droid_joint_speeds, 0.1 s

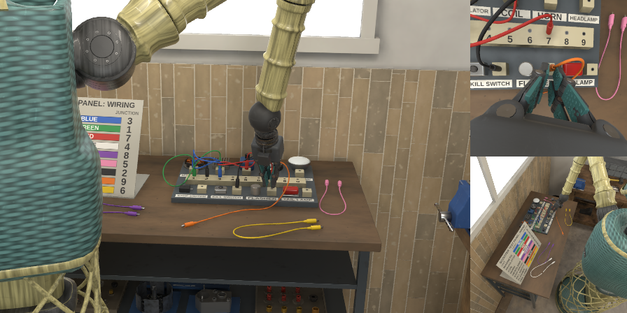R joints 155 55 -42 125 1 21 -39, 418 -674 84, 36 -18 -92, -47 -88 -1, 10. Torso joints 844. Base. Camera -1227 -275 775, 92 -16 -35, -17 -99 2

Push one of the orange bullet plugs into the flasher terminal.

[0.00, 0.00, 0.00, 0.00, 0.00, 0.00, 0.00, 1.00, 0.000, 0.000, 0.000, 0.00]
